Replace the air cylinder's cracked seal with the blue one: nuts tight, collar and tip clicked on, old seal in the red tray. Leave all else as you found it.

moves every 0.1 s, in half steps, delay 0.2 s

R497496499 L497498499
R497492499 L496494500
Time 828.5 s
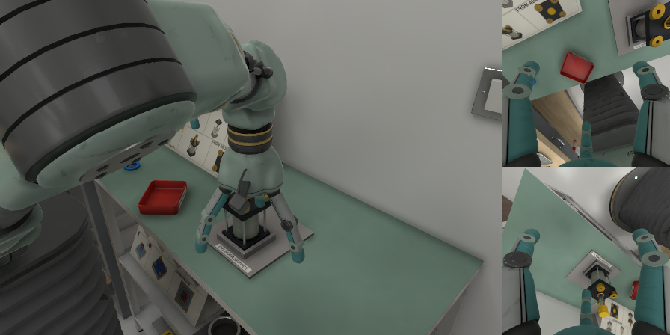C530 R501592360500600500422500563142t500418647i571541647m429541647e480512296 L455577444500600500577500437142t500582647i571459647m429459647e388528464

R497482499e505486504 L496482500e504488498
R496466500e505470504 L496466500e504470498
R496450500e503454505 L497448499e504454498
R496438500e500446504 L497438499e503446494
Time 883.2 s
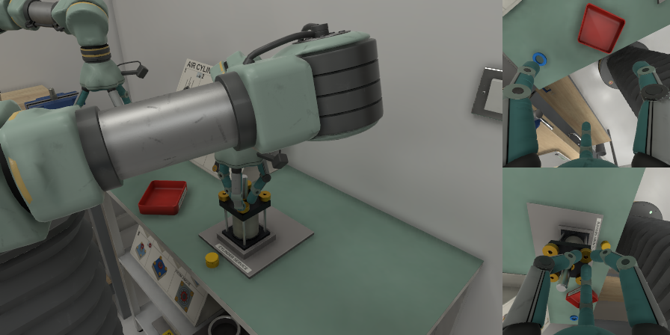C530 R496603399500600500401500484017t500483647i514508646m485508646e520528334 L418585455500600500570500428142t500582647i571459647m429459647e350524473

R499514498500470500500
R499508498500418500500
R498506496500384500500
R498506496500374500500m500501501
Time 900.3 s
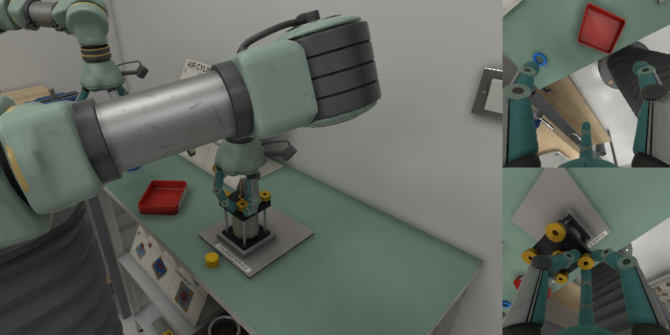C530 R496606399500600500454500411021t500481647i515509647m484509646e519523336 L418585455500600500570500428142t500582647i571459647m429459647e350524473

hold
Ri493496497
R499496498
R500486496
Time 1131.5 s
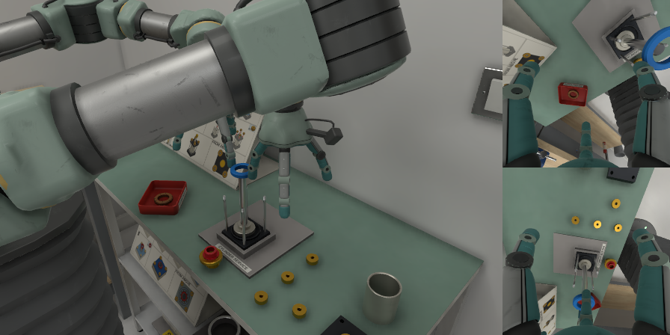C530 R517592392505600496407503463142t500417647i571541647m429541646e519513327 L480592434496600506552507415142t500582647i571459646m429459647e416526453

R494576501 L498576496
R493584499 L497584495
R493586499 L497586495
R490578498 L496578493t500508497e503564496
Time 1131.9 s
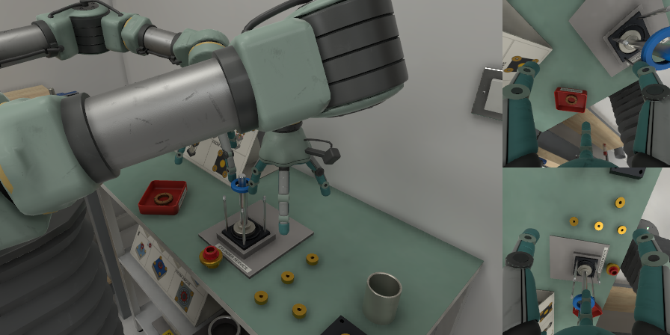C530 R517604392505600495407503463142t500417647i571541647m429541646e521521329 L480604434496600506552507415142t500581646i571459646m429459647e416534454

R490566498 L494566492
R490550498 L496550493
R491536500 L497536495
R492524502 L497524495
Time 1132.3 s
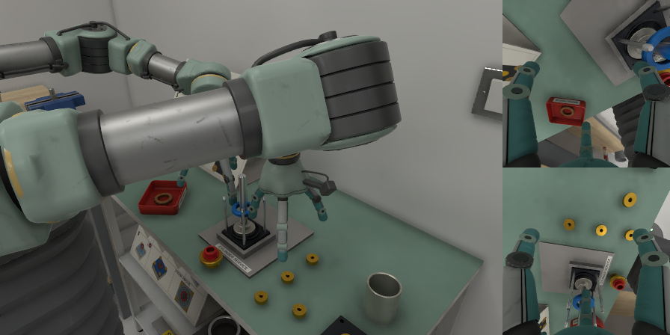C530 R517618391505600495407503463142t500417647i571541647m429541647e521529330 L479617433496600506552507415142t500582646i571459646m429459647e417543453

R494514501 L498516496t500506498
R494508501 L500508496
L500504496
hold
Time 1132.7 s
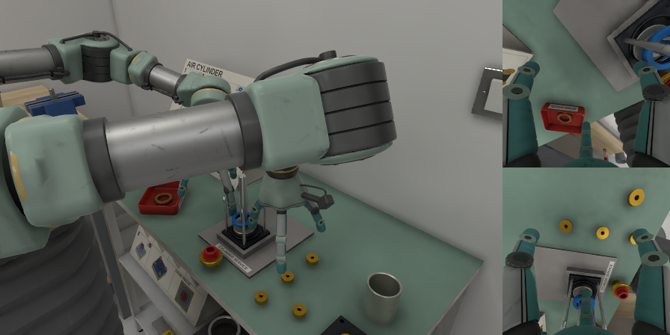C530 R516623391505600496407503463142t500417647i571541647m429541647e521532331 L479622433496600506552507415142t500583646i571459646m429459647e417546453

hold
Rm492504496
hold
hold
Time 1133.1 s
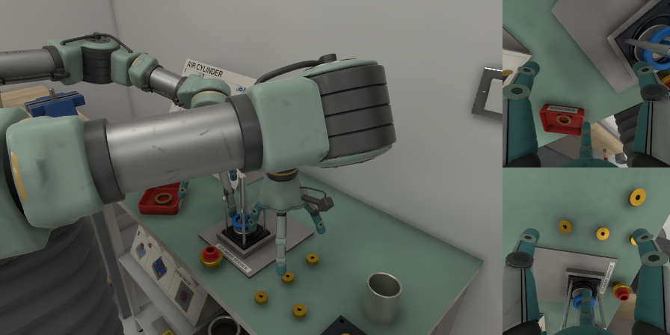C530 R516623391505600496407503463142t500417647i571541647m429541647e521532331 L479623433496600506552507415142t500582647i571459646m429459647e417546453

R493500504 L499500498
R493504504 L499502498
R493506504 L497506499
R495504503m491504495 L499506498
R495502503 L499504498
R495500503
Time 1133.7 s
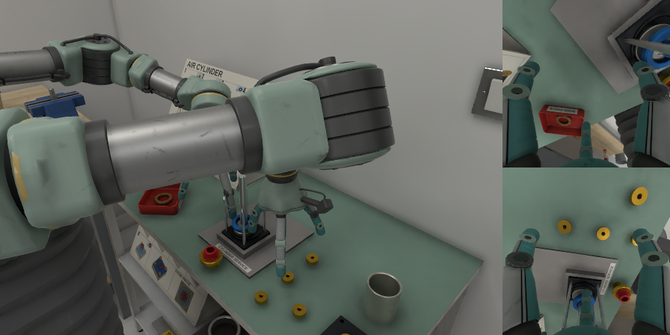C530 R516624391505600496407503463142t500417647i571541647m429541647e521533331 L479624433496600506552507415142t500583647i571459646m429459647e417547453

R496500505 L502500499
R498500505
R499500507 L504500500t500505497
R499500507 L505500502
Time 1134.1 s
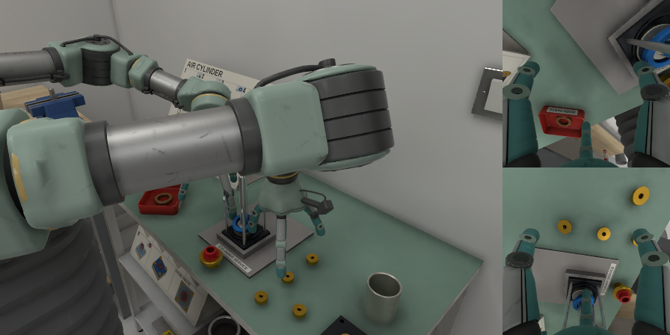C530 R517625391505600496407503463142t500417647i571541647m429541646e521533331 L479624433496600505552506415142t500583647i571459646m429459647e417547453

R499498507 L505500502
R498496505 L503498501t500506498
R497498504 L502498499
L502500499
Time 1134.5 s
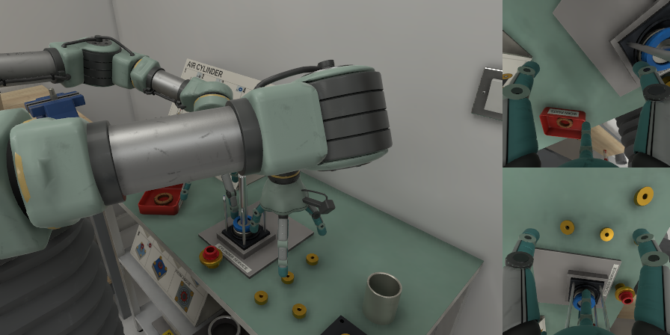C530 R518625392505600496407503463142t500417647i571541647m429541646e521534332 L480625434496600506552507415142t500582646i571459646m429459647e417548452

R495502503 L501502497t500505498
R494502501m492503496 L498504496
R494504501 L497504495
R494504501 L497504495
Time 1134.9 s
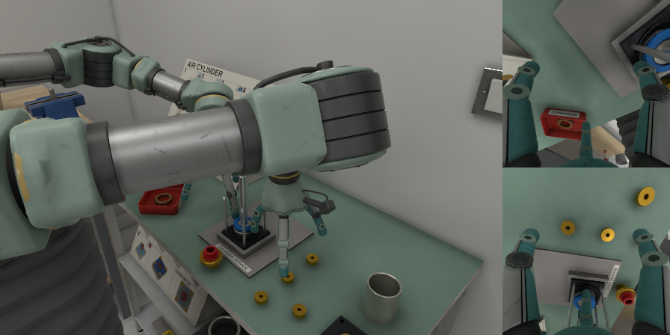C530 R518626392505600496407503463142t500417647i571541647m429541646e521534332 L480626434496600506552507415142t500582646i571459646m429459647e417548452

Lt500504498
hold
L498500496
Rm492503497 Lt500504499
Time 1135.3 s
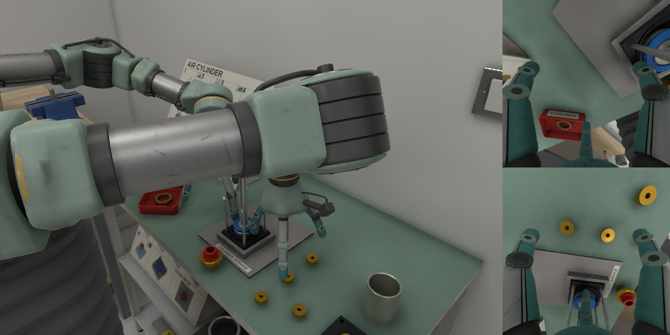C530 R517627392505600496407503463142t500417647i571541647m428541646e521535332 L480626434497600505552506415142t500581646i571459646m429459647e417549452

hold
Rm493503497
hold
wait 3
Rm494504497
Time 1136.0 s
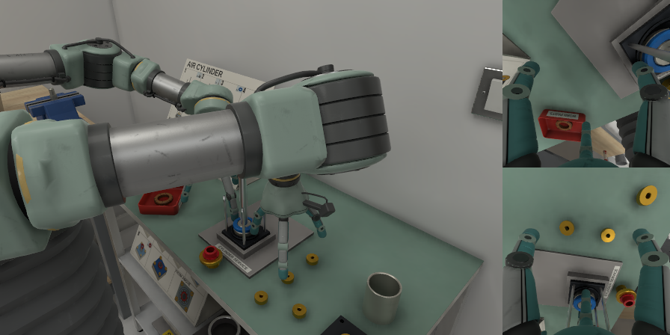C530 R517627392505600496407503463142t500417647i571541647m428541647e521535332 L480627434496600505552507415142t500581647i571459646m429459647e417549452

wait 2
Rm495503496 Lt500505498
Lt500500499i497502500m503502500
R496498500 L497498499t500490500i489506500m510506500
R496498497e498498505 L496498500t500489500i489506500
R500496496e498496505 L493498504t500489500i490506500m509505500
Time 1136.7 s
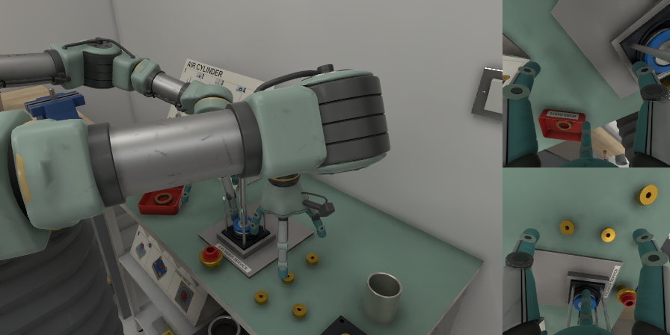C530 R517627392505600496407503463142t500417647i571541647m428541646e521535332 L480627434497600505552506415139t500579647i566461647m434461647e417549452

R502496495 L492496506t500493500i490506500m509505500
R503496494m497502499 L490498507t500494500i490506500m509505500
R503496492 L489496510t500495500i490506500m509505500
R504496491m500500501 L489496510t500494500i490506500m509505500
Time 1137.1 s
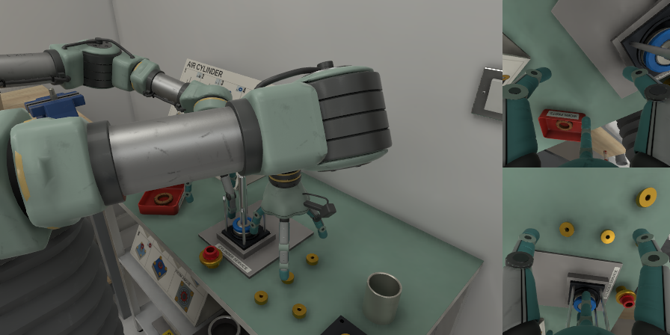C530 R518627392505600496407503463142t500417647i571541647m425543644e521534332 L479627435497600505552506415111t500566647i553469647m445468647e417549453

R503498489m504498502 L489496508t500493500i490506500m509506500
R504498491m505497503 L490498507t500492500i490506500m509506500
R504496491 L490498507t500491500i490506500m510506500
R503496494 L492496506t500491500i490506500m510506500
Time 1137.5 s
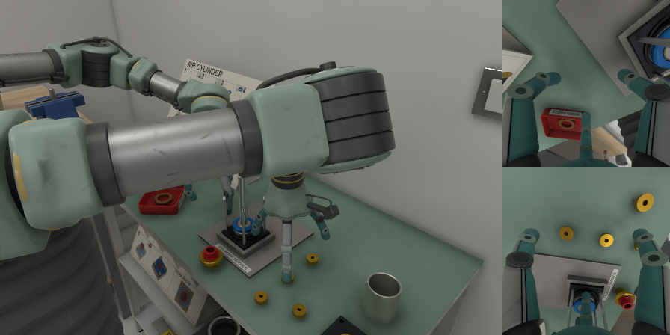C530 R519627390505600496407503463142t500417647i571541647m427542646e522534330 L478626436497600505552506415088t500558647i541476647m456475647e415548454

R502494495 L493494504t500491500i490506500m511506500
R498486496 L496486500t500491500i489506500m511506500
R496474497 L495476498500498500500t500488500i489506500m511506500
R497456499502498499500 L496460493499494498500t500488500i495503500m510506500
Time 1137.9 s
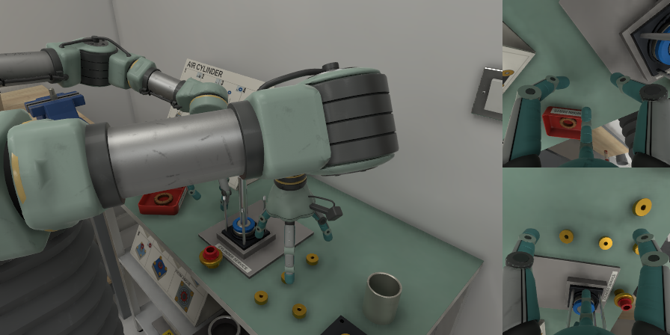C530 R520626389505600496407503463142t500418647i571541647m429541647e522533329 L477626437497600505552506415062t500546647i529483647m468482647e414548455

R497440499502494499500 L494448488499490498500t500487499i496503499m506503499
R497430499501492502500 L494444480496484497500t500487499m504502499
R497428499501490502500 L491450475496480497500t500497499i494503499m505503498
R497434499501490502500 L491456471495478496500t500498500i499500500m501501500
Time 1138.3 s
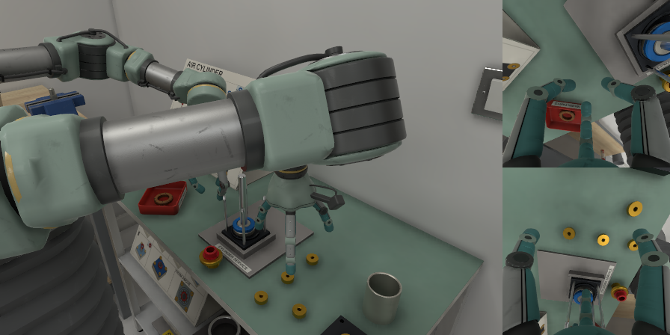C530 R520617389505600497408503460142t500418647i571541647m429541647e522528327 L477618435497600505557505418039t500531647i523487646m477487647e413543456

R497444499500490500500 L492460468495476496500t500499500m501501500
R496450500498490501500 L490460464494472497500t500494499i497502499m504502499
R495452498499490503500 L490458460493468495500t500498500i501500500m499500500
R490456494501490502500 L489458454493464495500t500498499i496502499m503502499
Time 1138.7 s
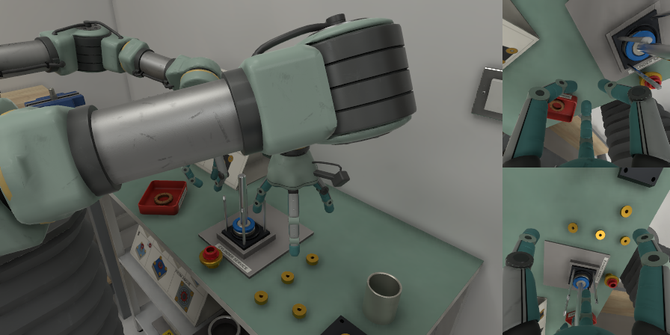C530 R520607389504600497411503455142t500418647i571541647m429541647e522522325 L476611430499600501568501427034t500527646i521488646m480488646e412541457

R485462488501490502500 L487464448493464495500t500499501i502499501m497498501
R478482484501490502500 L486472444491464496500e503518496
R476502481501490502500 L486482439491464496500e506522495
R476520481501490502500 L487488437489462497500e506526495
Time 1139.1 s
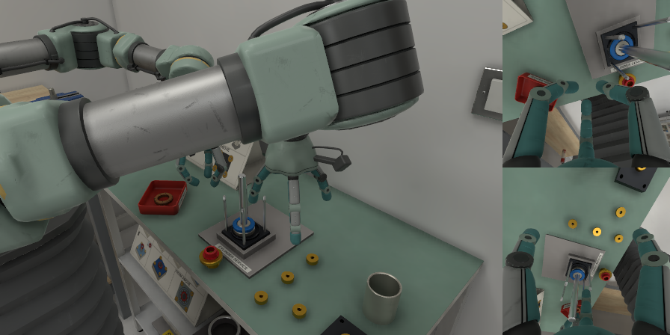C530 R518601387503600498414502449142t500418647i571541647m429541647e521518322 L474605421503600497582496444032t500525647i520488646m479488646e412541457

R476534481500490500500 L486498435490462498500e511532490
R477532483500490500500 L485500438490462498500
R478532484501490502500 L486504442490464498500
R478536484501490502500 L487518450489464497500
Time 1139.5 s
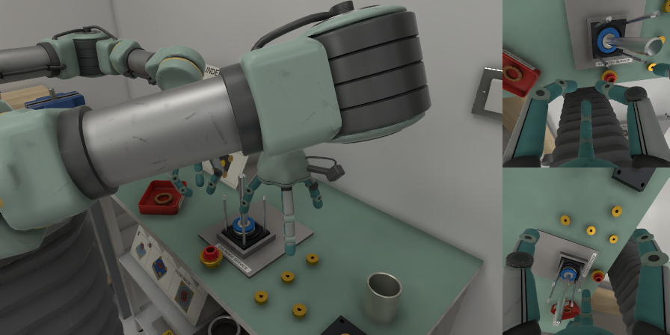C530 R515606384503600499417502444142t500418647i571541647m429541647e522520320 L473604409506600492593492465034t500525647i521488647m478487647e413545456

R480538483501492502500 L489530463488464499500
R481538485500492500500 L492538477490466498500
R481540485500492500500 L494540488491470500500
R482540487501490502500 L495538496493476499500
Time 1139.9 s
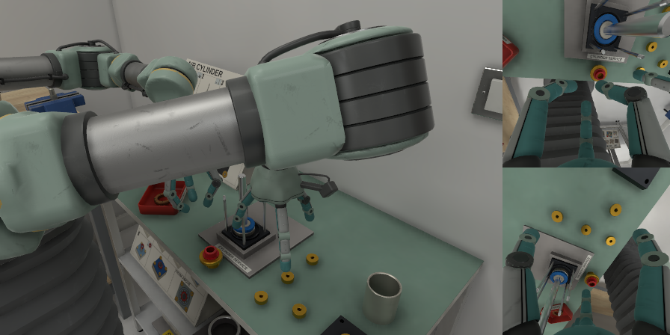C530 R511613381502600499420501440142t500418647i571541647m429541647e523524319 L472609402509599488599490487034t500525647i521488647m478487647e413554455

R482542487501492502500 L497534499493480499500
R485544490501494502500 L497532499495482498500
R489544492500496500500 L497530499496484500500
R494536497e500522513 L496532502496486500500
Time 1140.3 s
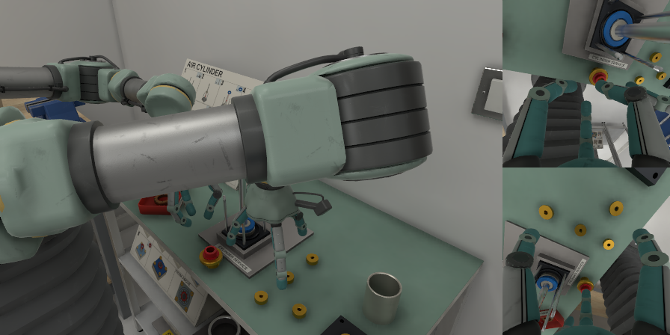C530 R509621379501600499424500436142t500418647i571541647m429541647e524529318 L472615401511598485599489501034t500525647i521488647m478487647e411561455

R495526498e500514509 L496534502496486500500
R497512499e500506504 L496538502496488500500
L497542499497490499500
L497534499
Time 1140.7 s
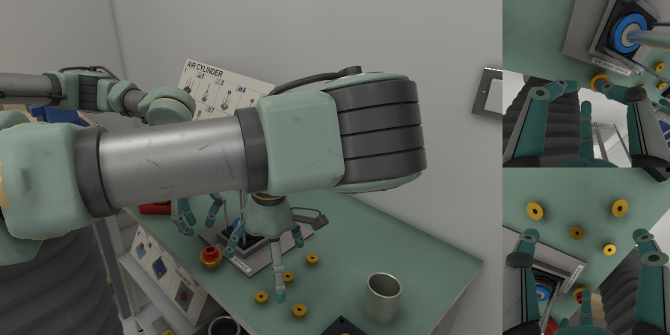C530 R508627379501600499424500435142t500418647i571541647m429541647e524532320 L471622401512598483599489510034t500525647i521488647m478487647e409567454

R497498499 L497524499
L498512501
L497506499
hold
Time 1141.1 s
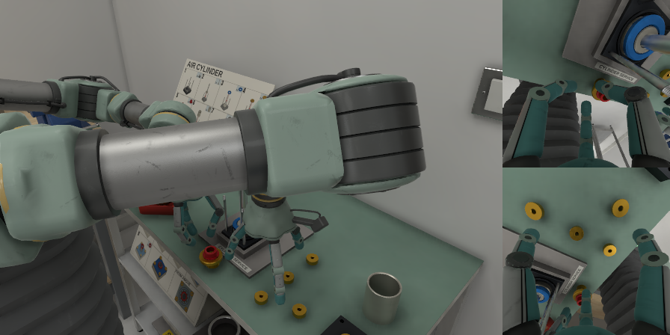C530 R508627379501600499424500435142t500418647i571541647m429541647e524533320 L472627401513598483599489513034t500525647i521488647m478487647e408570453

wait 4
R496496502
hold
hold
hold
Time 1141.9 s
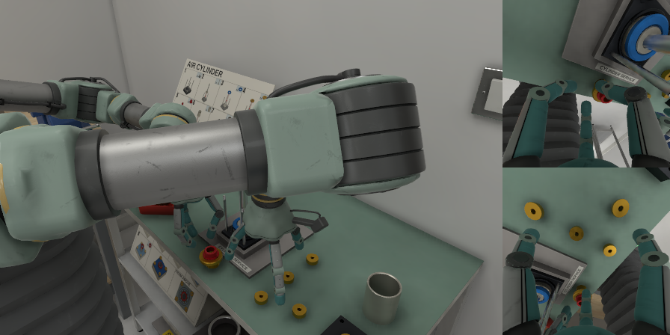C530 R508627379501600499424500435142t500418647i571541647m429541647e524533320 L472628401513598483599489513034t500525647i521488647m478487647e407571453

R496504500502500499500 L496506502
R496512500 L496514502
R496520500 L495524503
R496524502 L496526502
